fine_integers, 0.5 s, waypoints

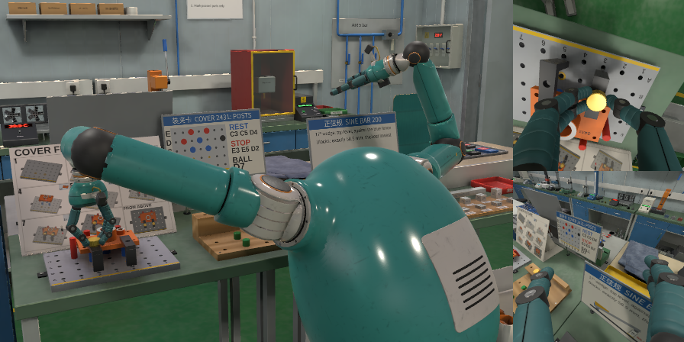R 405 -424 403, 88 21 -42, 28 -96 11, 126, tips 0 -75 146, 12 74 147, -12 74 147. L 550 355 87, 0 -2 -100, 12 99 -2, 20, tips 0 18 145, 12 -17 146, -12 -20 146. Base. Camera -642 957 547, 70 -68 -23, -70 -72 -1
40510,-42379,40304,-25527,-4505,-16617,12610,0,-7489,14559,1151,7364,14673,-1151,7365,14673,55042,35475,8736,-1962,-31329,387,1950,0,1813,14460,1151,-1696,14595,-1151,-1999,14636,0,0,0

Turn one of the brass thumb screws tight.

40521,-42391,40303,-25525,-4503,-16619,12610,0,-7487,14560,1151,7360,14675,-1152,7360,14675,55466,35281,8824,-18672,-25063,238,501,0,-817,13106,1152,396,13734,-1152,271,13752,-2,19,-2
